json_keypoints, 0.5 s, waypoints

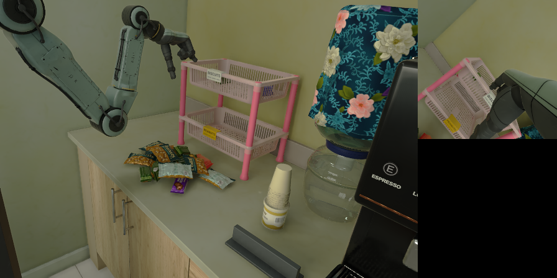R 619 -100 417, 34 -31 -89, 94 0 35, 83, tips 20 -13 147, 19 125 148, 8 52 89, -13 48 80. Base. Camera -292 -818 632, 77 49 -40, 56 -82 8
{"arm": {"points": [578.3, -63.1, 523.9, 570.5, -99.6, 398.9, 666.6, -99.8, 435.2], "thumb": [19.5, -13.1, 147.5], "index": [19.4, 125.2, 148.3], "middle": [8.2, 52.2, 89.4], "ring": [-13.3, 48.1, 79.5]}, "base": [0.0, 0.0, 0.000]}

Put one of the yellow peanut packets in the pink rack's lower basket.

{"arm": {"points": [488.6, -120.4, 355.8, 483.3, -180.3, 240.0, 572.0, -131.5, 256.1], "thumb": [19.7, -13.3, 147.4], "index": [19.8, 125.3, 148.1], "middle": [8.2, 52.3, 89.3], "ring": [-13.3, 48.2, 79.4]}}
